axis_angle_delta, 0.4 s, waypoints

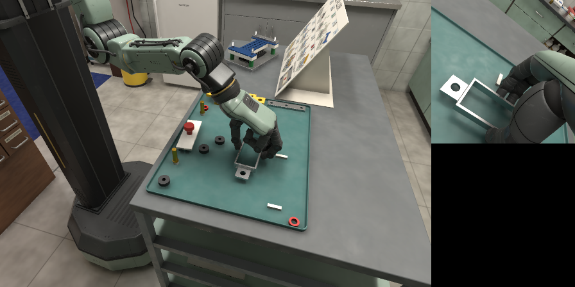R 631 -116 915, 0 0 -100, 100 1 0, 49, tips 19 21 148, 31 89 150, 8 89 150, -13 52 68. Camera 703 -604 1370, -24 70 -68, 94 34 1

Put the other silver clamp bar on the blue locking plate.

position: 0.0 0.0 -0.6; rotation: -0.89 0.09 -0.45 0.1; gripper: 3.4; thumb: 0.2 1.9 -0.4; index: -0.1 -1.1 -0.2; middle: 0.0 -1.0 -0.3; ring: 0.0 0.0 0.0
